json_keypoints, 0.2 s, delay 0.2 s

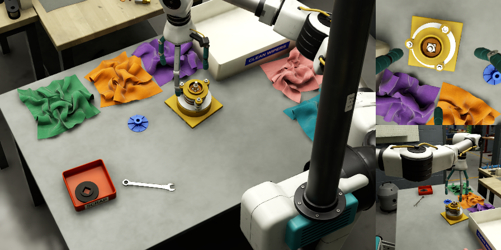R 678 -69 133, -7 -7 -100, 11 99 -8, 123, tips 0 -67 205, 59 34 206, -59 34 206. Base. Camera -283 482 1468, 49 -30 -82, -45 -89 6
{"arm": {"points": [685.4, -60.5, 252.5, 669.6, -139.9, 138.5, 685.4, 2.2, 127.5], "thumb": [0.0, -67.1, 205.2], "index": [59.4, 34.2, 205.9], "middle": [-59.4, 34.2, 205.5]}, "base": [0.0, 0.0, 0.000]}

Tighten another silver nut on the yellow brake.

{"arm": {"points": [685.3, -60.5, 252.2, 666.7, -165.4, 140.2, 688.1, 27.8, 125.4], "thumb": [0.0, -96.3, 198.9], "index": [82.9, 47.9, 199.7], "middle": [-83.1, 47.6, 199.4]}, "base": [0.0, 0.1, 0.000]}
